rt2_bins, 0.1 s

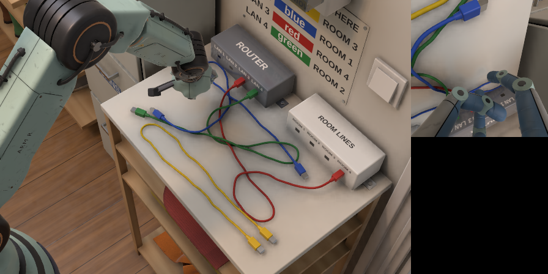R 509 280 61, 20 36 -91, 45 79 42, 33, tips 0 28 103, 19 12 147, -20 11 147. Base. Camera 156 -559 1149, 24 53 -82, 91 -42 0

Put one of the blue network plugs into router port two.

0 120 127 128 128 128 151 196 128 128 128 128 128 128 128 128 128 128 128 128
